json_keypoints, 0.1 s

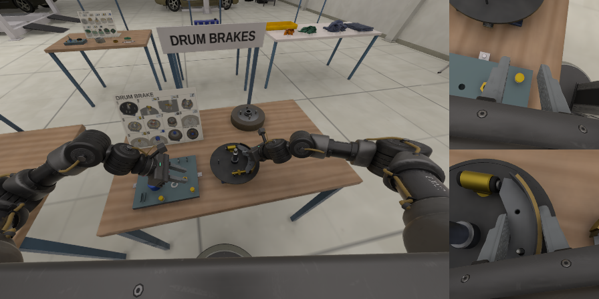R 586 -127 59, 57 40 -72, 56 -83 -1, 37. L 412 152 134, 13 -68 -72, -98 -19 0, 35. Base. Head -1 51. Camera 126 -1 644, 63 -1 -78, -2 -100 0
{"right": {"points": [517.1, -175.1, 144.6, 570.0, -103.9, 58.9, 602.1, -151.0, 58.6]}, "left": {"points": [397.0, 233.3, 221.1, 385.2, 146.7, 134.4, 439.7, 156.9, 134.4]}, "base": [0.0, 0.0, 0.000], "head": [-0.020, 0.891]}

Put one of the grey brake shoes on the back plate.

{"right": {"points": [518.1, -176.0, 144.1, 565.1, -97.4, 58.0, 607.4, -159.4, 57.2]}, "left": {"points": [397.2, 233.0, 221.1, 385.4, 146.4, 134.3, 439.9, 156.7, 134.4]}, "base": [0.1, 0.0, 0.000]}
